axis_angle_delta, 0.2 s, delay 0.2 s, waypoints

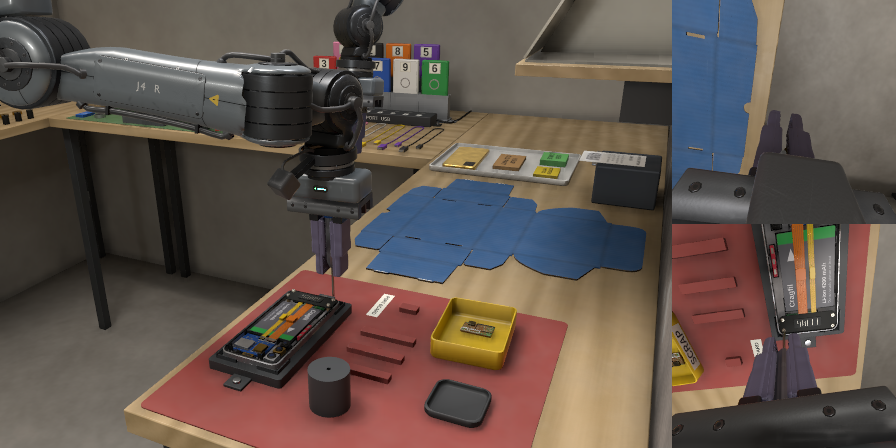R 412 -110 77, 1 0 -100, -100 -6 -1, 12. L 269 248 126, 0 -17 -99, -100 -1 0, 10. Base. Camera 754 -761 426, -42 83 -37, 89 45 -2

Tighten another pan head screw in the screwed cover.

right position: -0.1 -0.1 0.0; rotation: -0.01 0.01 1.00 50.1; gripper: 0.0
left position: 0.0 0.0 0.0; rotation: -0.97 -0.20 -0.15 0.9; gripper: 1.0
base: 0.0 -0.1 0.0
